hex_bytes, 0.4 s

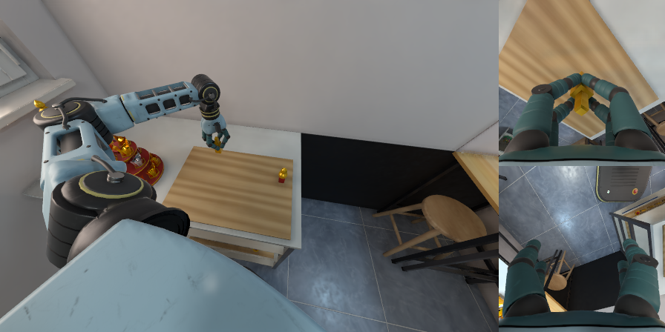R 443 334 -91, 0 100 1, -81 0 59, 112, tips 19 -66 131, 19 66 131, -19 66 131, -19 -66 131. L -127 465 474, 0 100 1, 83 -1 56, 0, tips 18 6 131, 19 -7 130, -19 -9 131, -19 9 130. Base. Head 36 52. Camera 1395, 0 79 61, 100 0 0

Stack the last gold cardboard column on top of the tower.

800800800800800800000800800800800800800800800800800800800A5342668F800800800FFF800800800800800800800800800800800800800800800800800
